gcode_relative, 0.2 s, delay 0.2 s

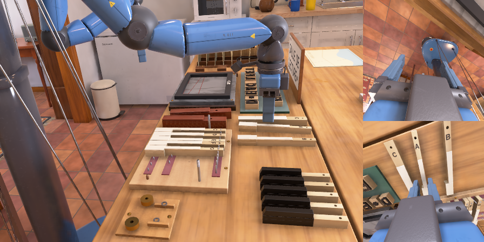R 603 -238 930, 0 0 -100, -43 -90 0, 24. L 300 300 1010, 0 0 -100, 0 -100 0, 94. Base. Camera 267 -950 1294, 12 89 -43, 98 -17 -9

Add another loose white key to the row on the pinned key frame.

T1 G91 G1 X0.3 Y0.4 Z-10.1
